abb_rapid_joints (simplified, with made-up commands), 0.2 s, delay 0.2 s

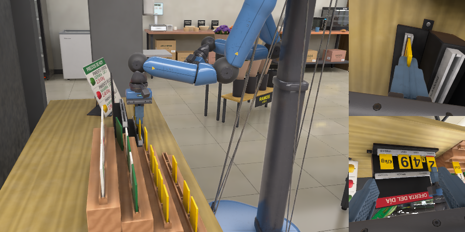R joints 1 -35 135 35 -65 -47, 345 -105 1058, 55 51 -66, -66 75 2, 94. L joints -3 14 86 0 -100 -76, 524 196 957, 0 0 -100, 98 20 0, 3. Torso joints 840. Base. Camera 401 1322 1383, -1 -94 -34, -100 1 2
T_ROB_R: MoveAbsJ [1.4,-35.1,135.0,35.5,-65.0,-47.4], v10, fine, tool0;
T_ROB_R: g_MoveTo 94.0;
T_ROB_L: MoveAbsJ [-2.7,14.2,85.7,-0.3,-99.9,-75.7], v10, fine, tool0;
T_ROB_L: g_MoveTo 3.1;
Set_torso [840.3];
Set_base [0.0,0.0,0.0];

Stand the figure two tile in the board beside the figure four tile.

T_ROB_L: MoveAbsJ [-2.7,14.1,82.5,-0.3,-96.5,-75.7], v80, fine, tool0;
T_ROB_L: g_MoveTo 0.0;
